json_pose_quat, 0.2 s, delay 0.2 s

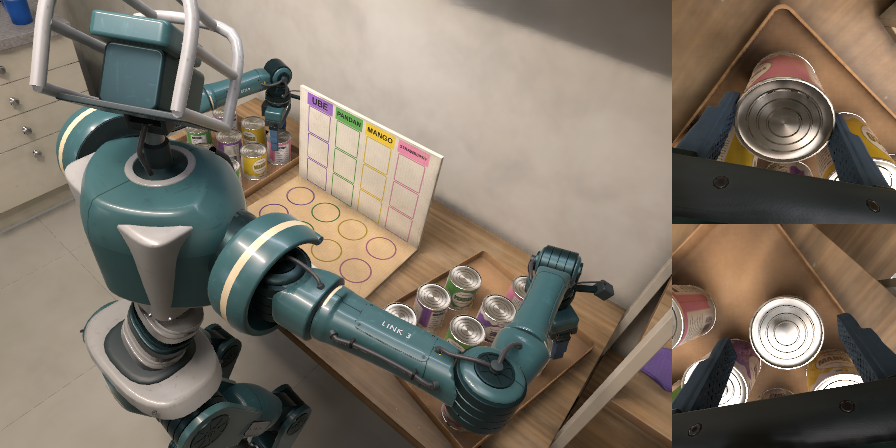R 452 -554 124, 21 -18 -96, -64 -77 0, 87. L 579 326 76, -1 0 -100, -86 -51 1, 73. Base. Camera -258 -561 914, 57 44 -70, 66 -75 7
{"right": {"position": [0.452, -0.554, 0.124], "rotation": [0.048, 0.932, -0.336, 0.130], "gripper": 0.087}, "left": {"position": [0.579, 0.326, 0.076], "rotation": [0.002, 0.869, -0.494, -0.003], "gripper": 0.073}, "base": [0.000, 0.000, 0.000]}

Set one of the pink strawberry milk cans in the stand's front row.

{"left": {"position": [0.578, 0.324, 0.114], "rotation": [0.002, 0.867, -0.498, -0.005], "gripper": 0.063}}
